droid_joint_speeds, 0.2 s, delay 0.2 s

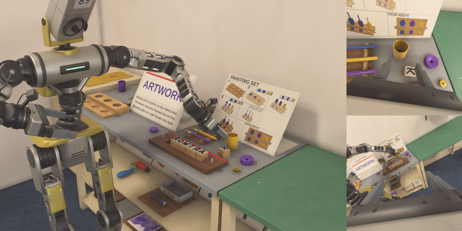R joints 23 46 0 115 -67 84 -32, 388 -172 1141, 10 92 -38, 97 -18 -18, 110. L joints 7 76 -34 108 23 -82 -70, 369 538 895, 22 66 -72, 95 -31 0, 60. Torso joints 479. Base. Camera 1381 -580 1579, -71 59 -37, 64 77 0

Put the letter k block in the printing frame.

[0.00, 0.00, 0.00, -0.01, 0.00, 0.00, 0.00, 0.00, 0.10, -0.20, -0.06, -0.23, -0.06, 0.02, -0.06, 0.46, 0.000, 0.000, 0.000, 0.00]
